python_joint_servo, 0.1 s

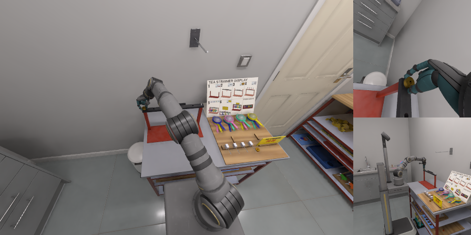R joints -31 46 -21 57 46 54 -56, 595 277 1047, 1 0 -100, 54 84 1, 3, tips 0 28 105, 26 49 105, 5 38 59. Torso joints 581. Base. Head -8 47. Camera 19 148 1553, 67 -9 -73, -14 -99 0
arm.servo_j([-0.541, 0.808, -0.360, 0.990, 0.799, 0.948, -0.984])
arm.gripper.move(0.003)
arm.move_thumb(0.000, 0.028, 0.105)
arm.move_index(0.026, 0.049, 0.105)
arm.move_middle(0.005, 0.038, 0.059)
torso.move(0.581)
base.move(0.000, 0.000, 0.000)
head.move(-0.139, 0.821)

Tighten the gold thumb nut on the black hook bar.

arm.servo_j([-0.542, 0.809, -0.360, 0.990, 0.799, 0.947, -0.984])
arm.gripper.move(0.000)
arm.move_thumb(0.010, 0.034, 0.104)
arm.move_index(0.020, 0.041, 0.102)
arm.move_middle(0.005, 0.038, 0.058)
